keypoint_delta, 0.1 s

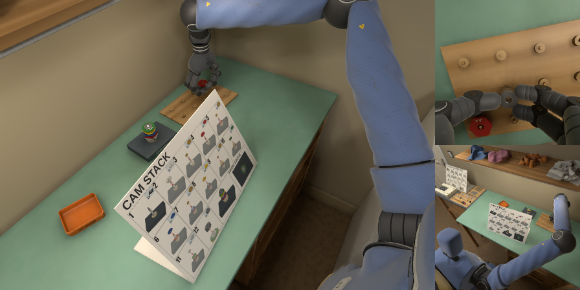R -76 688 905, 0 100 -1, -78 0 -63, 16, tips 0 -21 158, 15 19 160, -15 18 160. Base. Camera 738, -3 75 66, 100 3 0

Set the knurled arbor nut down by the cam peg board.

R498514501489500491512500509t500504498i500494497m500495497 B500500500
